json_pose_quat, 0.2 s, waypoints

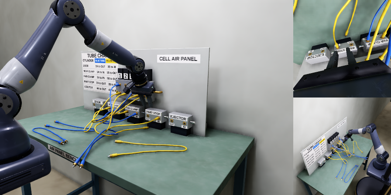R 657 -104 148, 44 5 -89, -10 99 0, 28. Base. Camera -146 -756 390, 76 62 -20, 63 -77 -1
{"arm": {"position": [0.657, -0.104, 0.148], "rotation": [0.229, -0.049, 0.972, 0.014], "gripper": 0.028}, "base": [0.000, 0.000, 0.000]}

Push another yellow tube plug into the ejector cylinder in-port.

{"arm": {"position": [0.676, -0.080, 0.075], "rotation": [0.249, -0.041, 0.968, 0.012]}, "base": [0.000, 0.000, -0.001]}
